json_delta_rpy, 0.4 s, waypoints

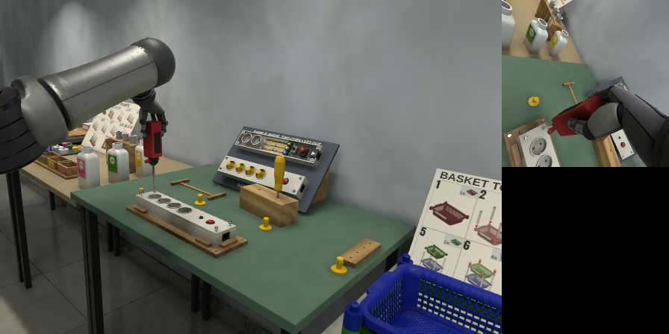R 612 55 232, 0 0 -100, 98 18 0, 34, tips 21 21 104, 15 69 107, 2 65 106, -11 63 102. Base. Camera -216 -688 433, 87 43 -26, 45 -89 5

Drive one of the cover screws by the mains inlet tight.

{"arm": {"position": {"x": 0.6, "y": -0.1, "z": 4.7}, "rotation": {"roll": -0.1, "pitch": 0.2, "yaw": 1.5}, "grip": 0.23, "thumb": {"thumb_x": -2.5, "thumb_y": 41.0, "thumb_z": -22.0}, "index": {"index_x": 0.7, "index_y": -16.1, "index_z": -1.4}, "middle": {"middle_x": 1.7, "middle_y": -23.2, "middle_z": -8.1}, "ring": {"ring_x": 0.0, "ring_y": 1.9, "ring_z": 0.1}}, "base": {"forward": 0.1, "left": -0.2, "turn_left": 0.0}}
